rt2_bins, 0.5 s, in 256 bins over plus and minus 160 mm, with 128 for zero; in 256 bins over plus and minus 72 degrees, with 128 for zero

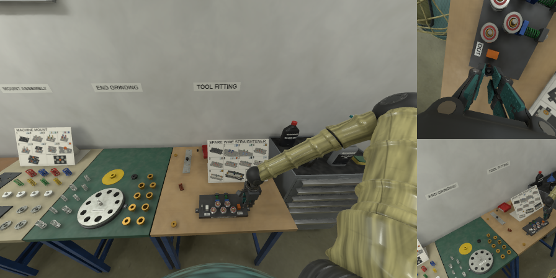R 479 -362 950, 0 0 -100, 97 -25 0, 17. Base. Head -17 36. Camera 134 -26 1698, 78 -24 -58, -29 -96 0

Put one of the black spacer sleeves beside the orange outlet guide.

0 128 128 118 128 128 128 237 128 128 128 128 128
